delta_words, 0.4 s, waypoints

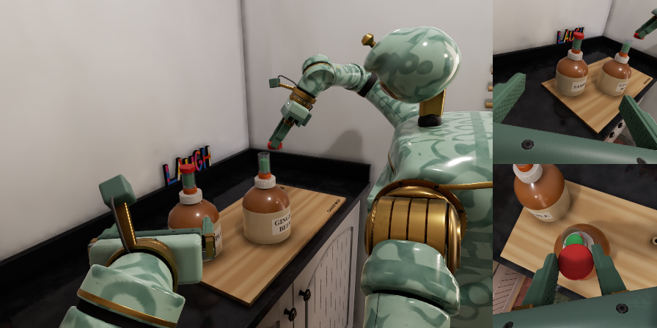R 64 239 872, -56 83 1, 1 0 100, 39. L -129 226 400, -12 19 97, 99 6 11, 110. Base. Camera 1450, -2 33 95, 100 6 0

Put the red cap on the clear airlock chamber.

R left 7 down 4 near 1 tipleft 5 close 10 L right 0 B500500500
